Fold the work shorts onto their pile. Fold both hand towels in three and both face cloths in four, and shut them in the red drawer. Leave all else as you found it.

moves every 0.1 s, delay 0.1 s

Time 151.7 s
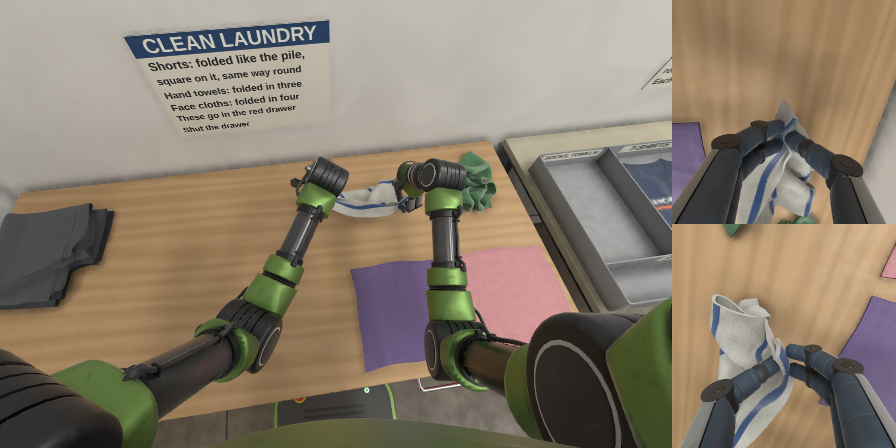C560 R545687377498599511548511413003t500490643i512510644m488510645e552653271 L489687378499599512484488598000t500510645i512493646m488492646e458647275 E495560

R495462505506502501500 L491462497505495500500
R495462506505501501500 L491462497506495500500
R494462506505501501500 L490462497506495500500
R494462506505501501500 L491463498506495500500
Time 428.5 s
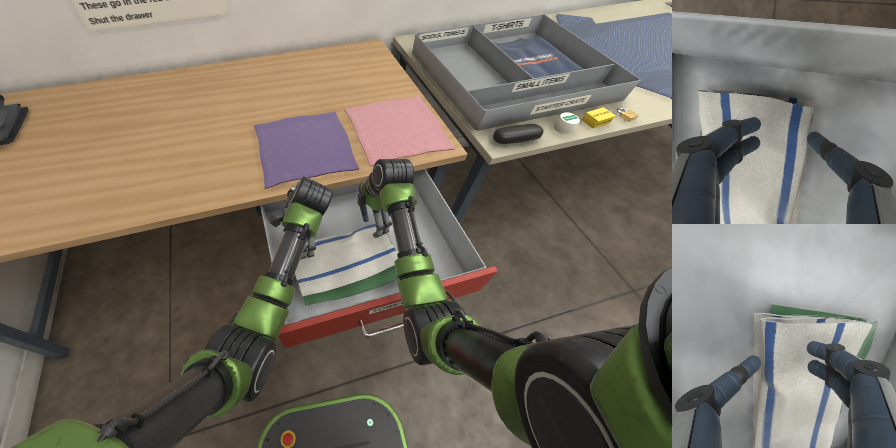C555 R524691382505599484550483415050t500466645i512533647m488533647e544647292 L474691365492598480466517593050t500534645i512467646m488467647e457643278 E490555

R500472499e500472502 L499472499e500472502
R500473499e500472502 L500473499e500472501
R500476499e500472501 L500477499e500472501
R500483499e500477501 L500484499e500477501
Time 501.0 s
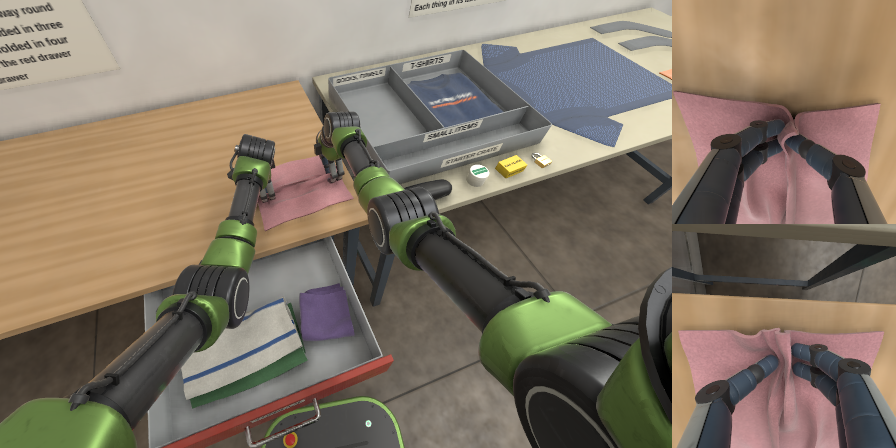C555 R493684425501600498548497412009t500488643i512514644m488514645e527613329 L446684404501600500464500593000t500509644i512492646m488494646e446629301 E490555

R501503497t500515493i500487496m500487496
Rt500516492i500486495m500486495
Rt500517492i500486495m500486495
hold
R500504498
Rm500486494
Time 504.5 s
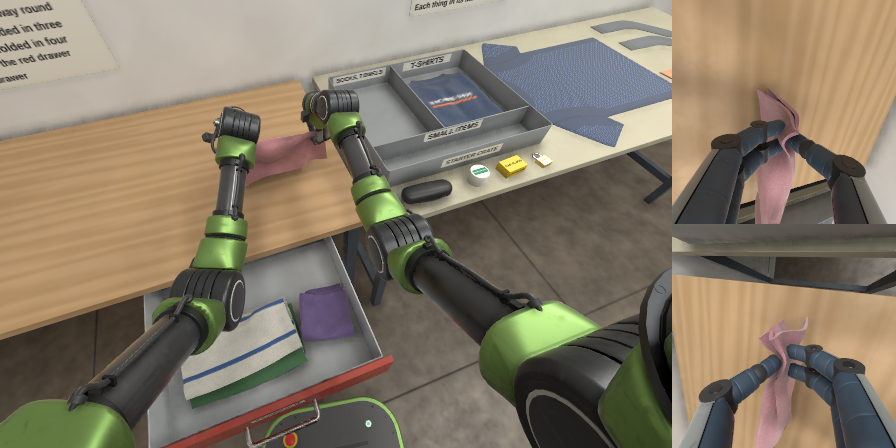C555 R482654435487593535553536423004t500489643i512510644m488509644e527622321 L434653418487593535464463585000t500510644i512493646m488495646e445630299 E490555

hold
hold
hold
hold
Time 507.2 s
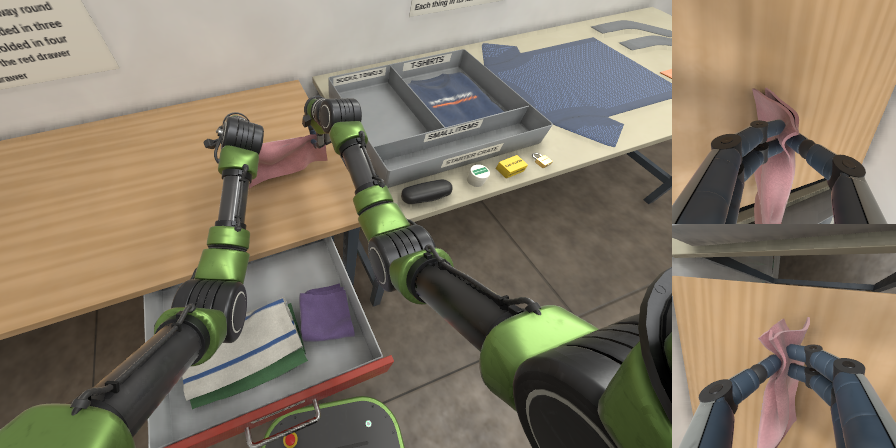C555 R484656431484590541551543426004t500489643i512510644m488509644e529630314 L436656413485590541465456583000t500510644i512493646m488495646e446636292 E490555

R521523445500501500500 L521523445501500500500
R522525440497500499500 L522524440497500499500
R522527441493500498500 L521527441493500498500
R521529445491500497500 L520529445491500497500
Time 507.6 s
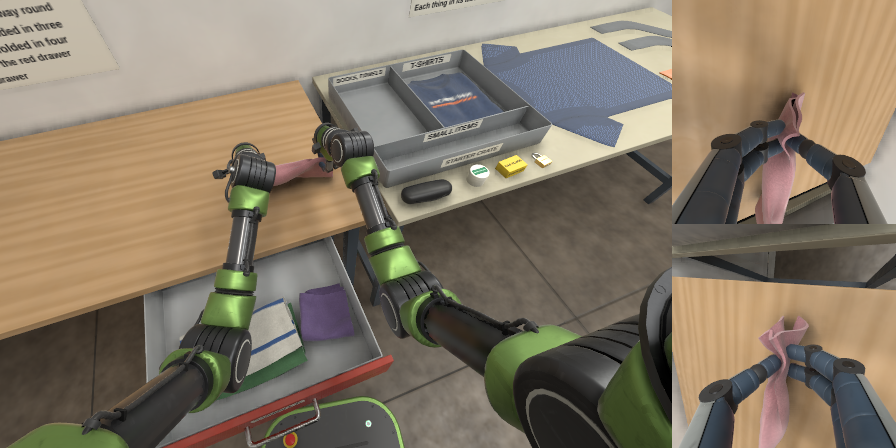C555 R490664413484590540551542425004t500489643i512510644m488509644e535644298 L443664395485590540465457583000t500510644i512493646m488495646e447647276 E490555

R517531454490500496500 L517531454490500496500
R514531462490500496500 L514531462490500496500
R510528472491500496500m500487495 L510528472490500497500
R507524480491500497500 L507524480491500497500
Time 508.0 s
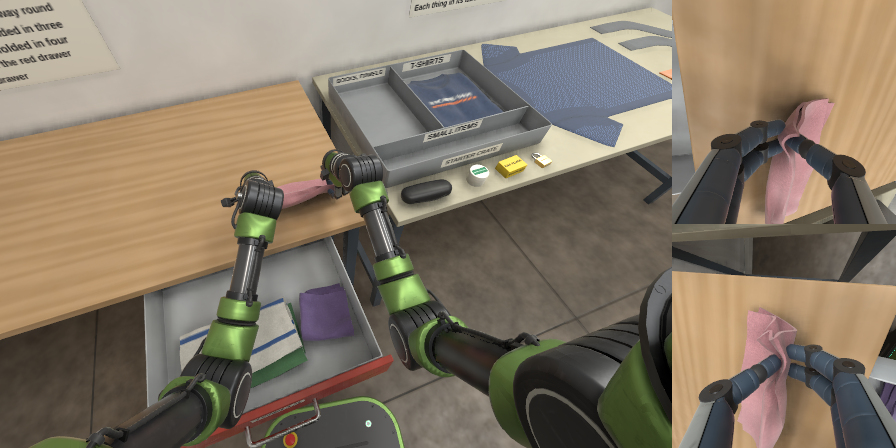C555 R496675400488595530552531421004t500489643i512510644m488510644e538649289 L448675381489595530463468587000t500510644i512493646m488495646e447651267 E490555

R505519487493500497500 L505519487493500498500
R503514491495500498500t500519490i500486495 L503514491495500498500
R502508494 L502508495
hold
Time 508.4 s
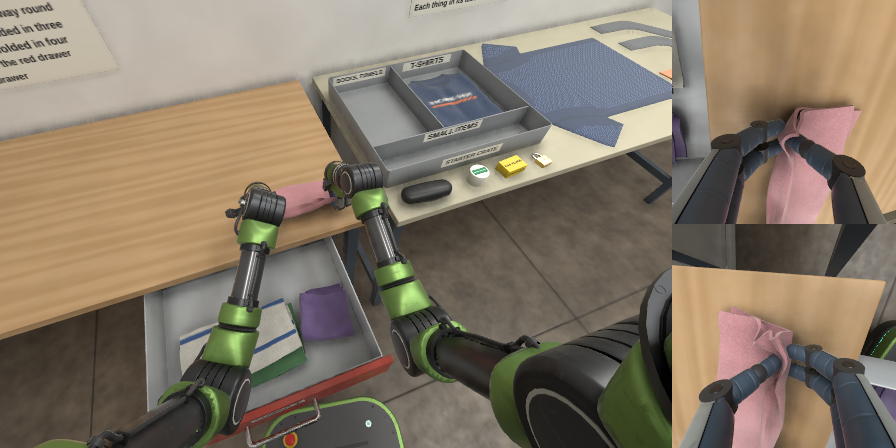C555 R497681396491597523553525419004t500489643i512510644m488510644e538650288 L449681378491597523463475589000t500510644i512493646m488495646e447652266 E490555

Rt500520490i500486494m500486494
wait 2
R501499498t500516492i500489496m500489496 L501499497t500482491i500514493m500515493
R501499496t500501498i500503500m500503500 L501498496t500499498i500498498m500498498
R502499495t500483502i500518502m500519502 L502498494t500518501i500480500m500480500
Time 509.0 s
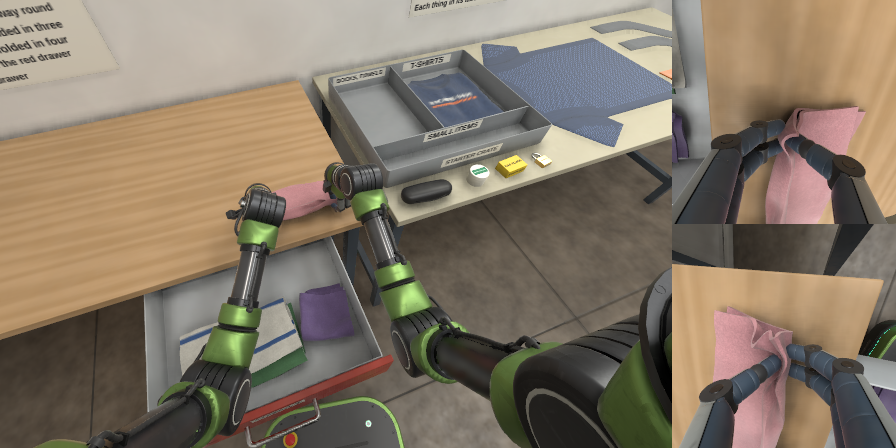C555 R497681395491597523553524419004t500489643i512510645m488510644e539650288 L450681377491597523462475589000t500510644i512492646m488494646e447652265 E490555

R502498494t500477502i500523502m500524502 L502498494t500525502i500475501m500477501
R502498494t500478502i500520501m500520501 L502499494t500525502i500476501m500474501
R502498494t500489500i500511500 L502499494t500512500i500488500m500485500
R501498495t500497500i500504500m500504500 L502499494t500504500m500493500
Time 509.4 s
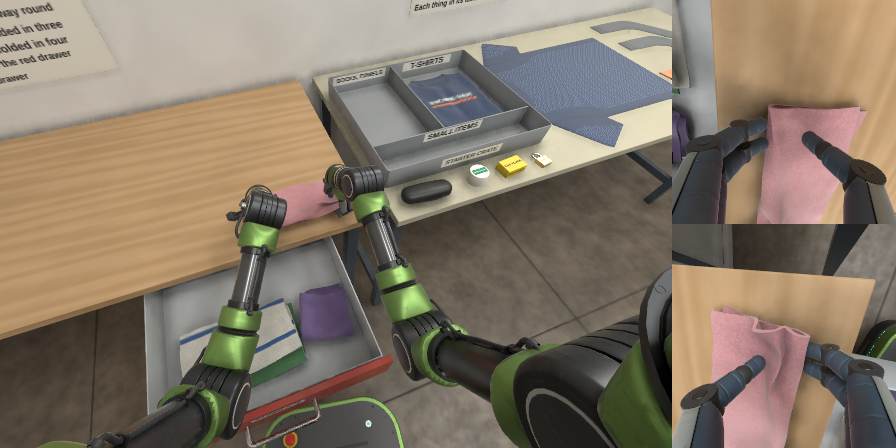C555 R498681394491597523553524419049t500466645i512532647m488532646e539651286 L450681376491597523463475589049t500534645i512468647m488469647e447652264 E490555

R501498495 L502498494
R502498494 L502498495
R502499494 L501498495
R502499494 L501498494
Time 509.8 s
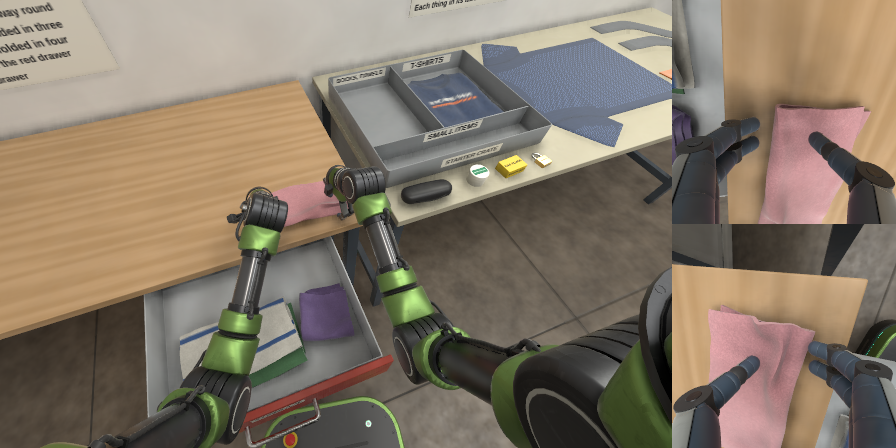C555 R498680392491597523553524419052t500465645i512534646m488534646e539651285 L451680374491597523462475589053t500536645i512466646m488466647e447653263 E490555

R502499494 L502499494
R502498494 L502499494
R502498494 L502499494
hold
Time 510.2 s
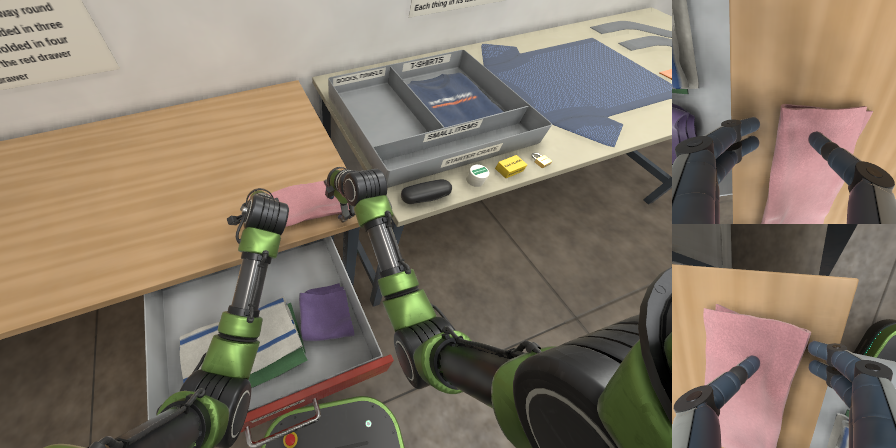C555 R499680391491597523553524419052t500465645i512534646m488534646e540652283 L452680373491597523462475589053t500536645i512466646m488466647e447653262 E490555

hold
hold
hold
R495490501499493498500t500492500i500508500m500508500 L490483493499495498500
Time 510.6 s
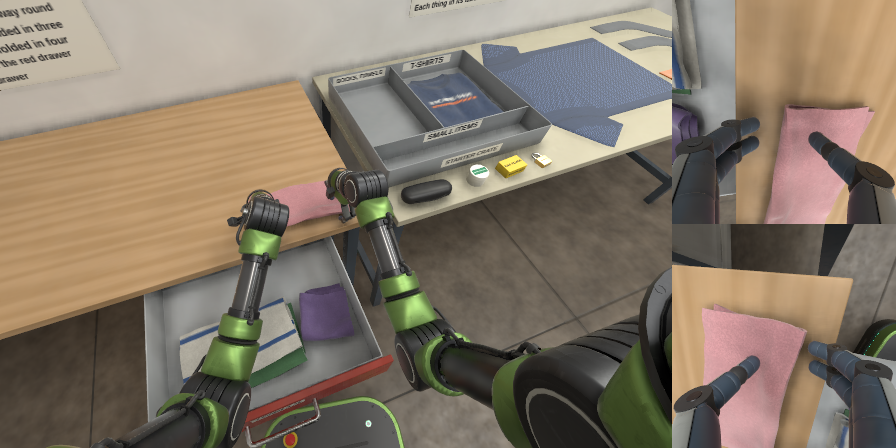C555 R499680390491597523553524419052t500465645i512534646m488534646e540652283 L452680372491597523462475589053t500536645i512466646m488466647e447653261 E490555

R491482503498486496500 L479468486499490497500
R487477505498481494500i500506500 L470459481499486496500
R486479505497479494500 L466462478498484496500
R485484505497479494500 L464469476498485496500
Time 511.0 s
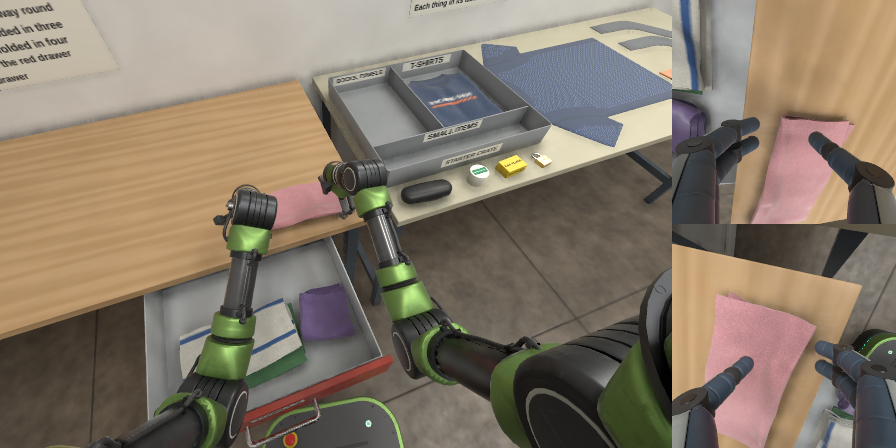C555 R496674391493598519568519429067t500458645i512541647m488542646e538649290 L444669367492597521450478584053t500536645i512466646m488466647e446653262 E490555

R484490504497479495500 L463475475498485497500
R483495504498479496500 L461481473498486497500
R482496504498478497500 L460485472498486497500
R481497504498478497500 L458487471498487497500
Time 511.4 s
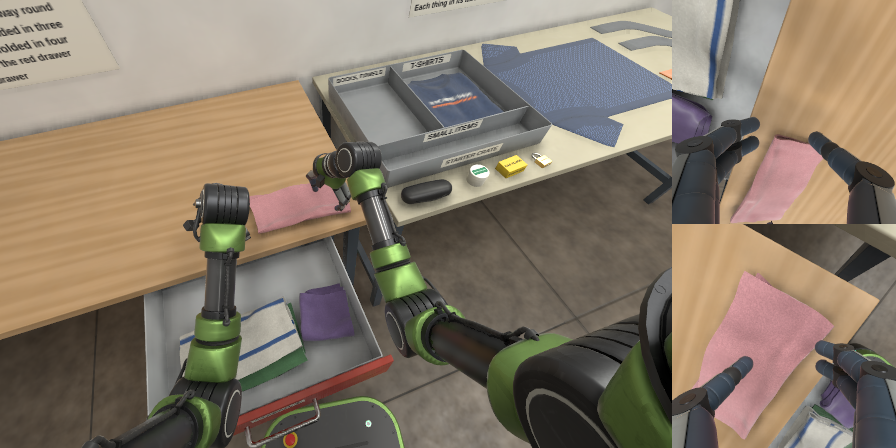C555 R490672393494599515584513448067t500457645i512542647m488542646e535645297 L431662358493598518436482575053t500536645i512466646m488466647e443654260 E490555

R481497504497478496500 L456489471499487498500
R481498503497478496500 L455490470499487498500
R481498503497478496500 L455491469498487498500
R482498503498479497500 L455492468498487497500
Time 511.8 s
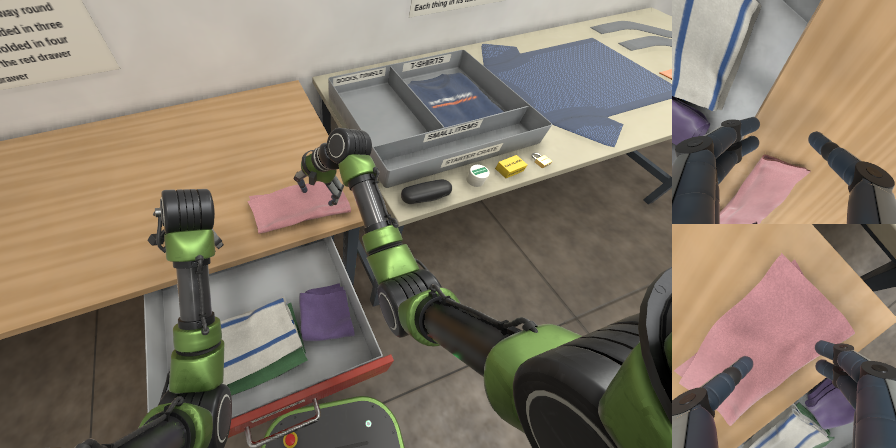C555 R484671394495599510595507471067t500457645i512542647m488542646e532639305 L416659348494599516425485564053t500536645i512466646m488466647e440655257 E490555

R483498503498479497500 L455493467498487497500
R485498503498480497500 L454493467499487498500
R486499502497481497500 L454494467499487498500
R488500501497484498500 L455494467499486498500
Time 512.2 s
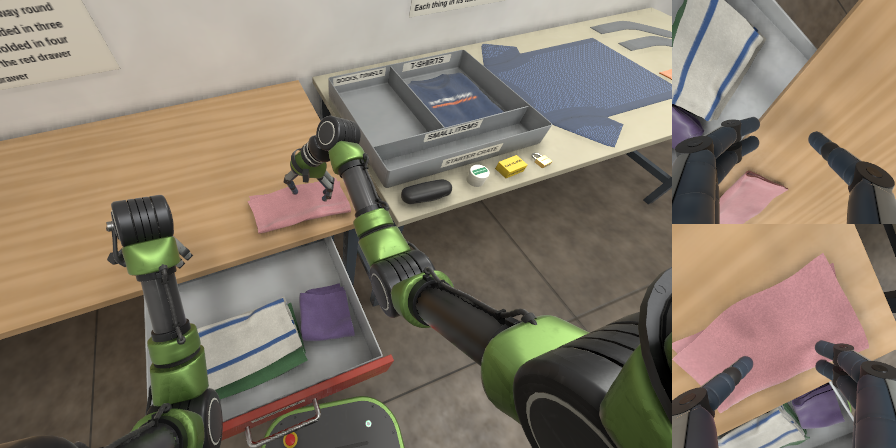C555 R479671395497600507600503494067t500457645i512542647m488542646e528633311 L401656338495599514416489552053t500536645i512466646m488466647e436655254 E490555

R489500501498487499500 L455495466498485498500
R490502501498489499500 L455495466498485499500
R491503501498490499500 L455495465498485499500
R491504501498490499500 L454496465499485499500
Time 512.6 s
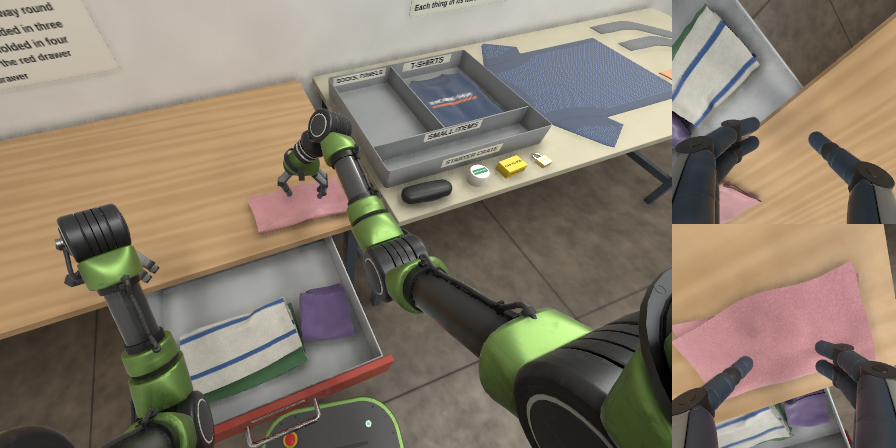C555 R475672396498600504600501508067t500457645i512542647m488542646e525628316 L385655326496599511408492537053t500536645i512466646m488466647e433655253 E490555

R491505501498490499500 L454496464499485498500
R492506500498490499500 L454496463499485498500
R493507500498490499500 L454496463499485498500
R494507500498490499500 L454497462499485498500
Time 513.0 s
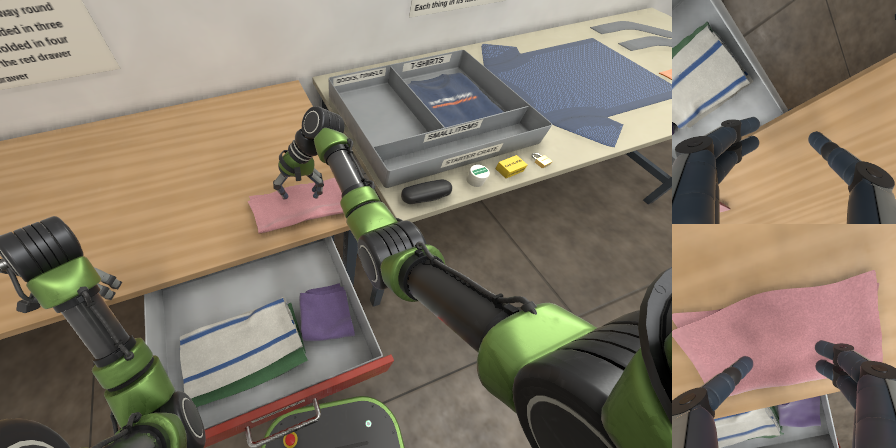C555 R472674396499600501598500520067t500457645i512542647m488542646e523623319 L370654314497599510402495521053t500536645i512466646m488466647e428655252 E490555

R495507500499490499500 L456498464498485499500
R497504499499493500500 L469499473
R499502499 L484499485499494500500
hold
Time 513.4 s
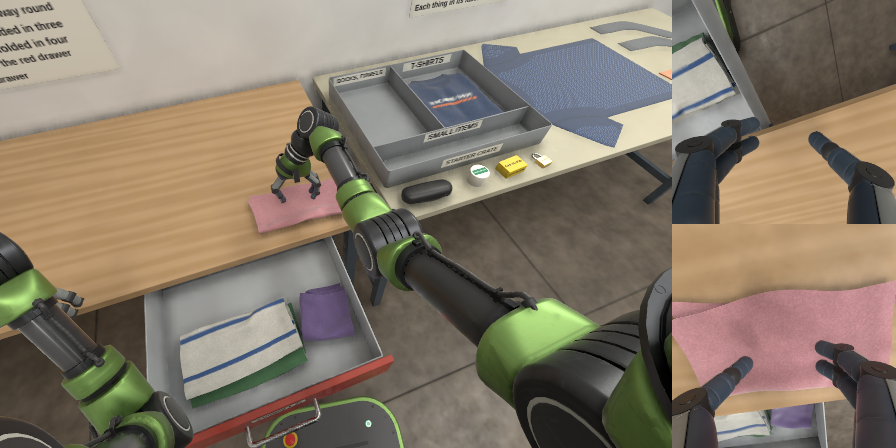C555 R471676397500600499596500529067t500457645i512542647m488542646e522619322 L358654305497600508400497508053t500536645i512466646m488466647e424654252 E490555

hold
hold
hold
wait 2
R502499498
